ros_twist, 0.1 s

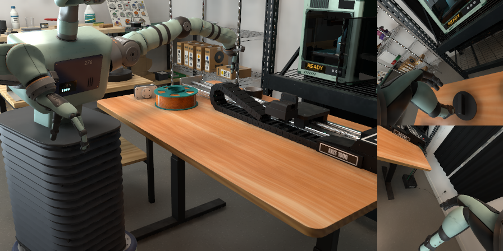R 515 -297 933, -1 0 -100, 98 19 -1, 81, tips 13 -11 103, 17 87 105, 3 90 105. L 168 904 849, 0 0 -100, 34 -94 0, 48, tips 13 -9 104, 18 -69 105, 3 -70 105. Base. Camera 1256 -764 1273, -60 72 -34, 77 64 0

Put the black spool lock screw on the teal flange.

right_twist: {linear: {x: 0.000, y: 0.000, z: 0.000}, angular: {x: 0.00, y: 0.00, z: 0.00}}
right_gripper: {position: 0.081}
right_thumb: {thumb_x: 0.000, thumb_y: 0.000, thumb_z: 0.000}
right_index: {index_x: 0.000, index_y: 0.000, index_z: 0.000}
right_middle: {middle_x: 0.000, middle_y: 0.000, middle_z: 0.000}
left_twist: {linear: {x: -0.005, y: 0.005, z: -0.100}, angular: {x: 0.00, y: 0.00, z: 0.00}}
left_gripper: {position: 0.047}
left_thumb: {thumb_x: 0.000, thumb_y: 0.000, thumb_z: 0.000}
left_index: {index_x: 0.000, index_y: 0.000, index_z: 0.000}
left_middle: {middle_x: 0.000, middle_y: 0.000, middle_z: 0.000}
cmd_vel: {linear: {x: 0.000, y: 0.000}, angular: {z: 0.00}}
